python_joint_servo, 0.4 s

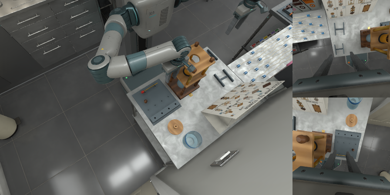R joints 110 41 -88 115 -71 97 -105, 514 -184 1104, 1 0 -100, 0 -100 0, 40. L joints 120 57 -90 117 -64 105 -117, 472 310 1165, 0 0 -100, 0 -100 0, 73. Torso joints 684. Base. Camera 804 -567 1901, -31 23 -92, 56 83 2
right.servo_j([1.913, 0.723, -1.542, 2.013, -1.238, 1.687, -1.829])
right.gripper.move(0.040)
left.servo_j([2.090, 1.001, -1.572, 2.039, -1.115, 1.825, -2.044])
left.gripper.move(0.073)
torso.move(0.684)
base.move(0.000, 0.000, 0.000)

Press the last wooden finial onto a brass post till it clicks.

right.servo_j([1.765, 0.918, -1.617, 2.192, -1.418, 1.593, -1.871])
right.gripper.move(0.041)
